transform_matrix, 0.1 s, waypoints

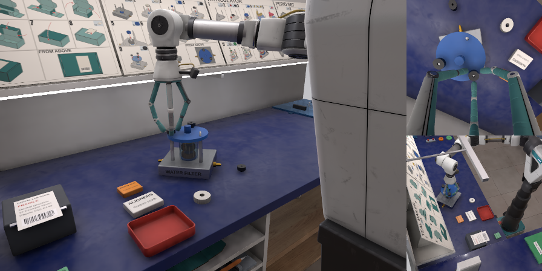R 631 -120 141, 0 0 -100, -4 100 0, 35, tips 0 -24 199, 21 12 199, -21 12 200. Base. Camera -56 272 408, 75 -56 -35, -60 -80 -2
matrix: -0.999 -0.040 0.003 0.631 -0.040 0.999 0.002 -0.120 -0.003 0.002 -1.000 0.141; gripper: 0.035; thumb: 0.000 -0.024 0.199; index: 0.021 0.012 0.199; middle: -0.021 0.012 0.200
base: 0.000 0.000 0.000

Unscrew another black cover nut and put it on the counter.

matrix: -0.871 0.492 0.003 0.631 0.492 0.871 0.001 -0.120 -0.002 0.002 -1.000 0.142; gripper: 0.034; thumb: 0.000 -0.023 0.199; index: 0.020 0.012 0.199
base: 0.001 0.000 0.000
